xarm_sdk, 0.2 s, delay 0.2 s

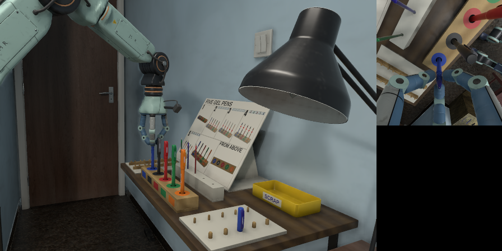R 505 106 131, 0 0 -100, -100 8 0, 15, tips 0 -16 147, 13 7 147, -13 8 146. Base. Camera 31 -698 309, 60 79 -13, 79 -61 2
arm.set_servo_cartesian([504.6, 106.4, 131.0, 179.7, 0.2, -94.4])
arm.set_gripper_position(88)
arm.move_thumb(0.0, -15.5, 146.5)
arm.move_index(13.3, 7.5, 146.5)
arm.move_middle(-13.1, 7.8, 146.4)
base.move(0.0, 0.0, 0.0)

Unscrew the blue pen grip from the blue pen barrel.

arm.set_servo_cartesian([503.7, 106.1, 131.0, 179.5, -0.2, -139.7])
arm.set_gripper_position(94)
arm.move_thumb(0.0, -16.0, 146.6)
arm.move_index(13.1, 7.2, 146.5)
arm.move_middle(-14.1, 7.7, 146.4)
